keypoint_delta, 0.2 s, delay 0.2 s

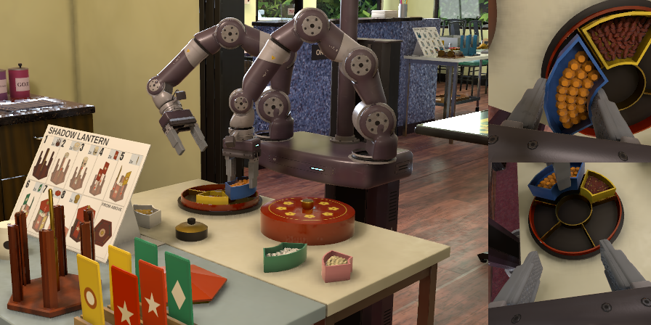R -153 443 2080, 47 72 -51, -73 -1 -68, 75. L -4 506 1927, 2 100 1, -86 1 51, 58. Base. Camera 583, 0 23 97, 100 0 0

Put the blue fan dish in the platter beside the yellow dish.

R500500500500500500500500500 L500510500509500495492500505 B500500500
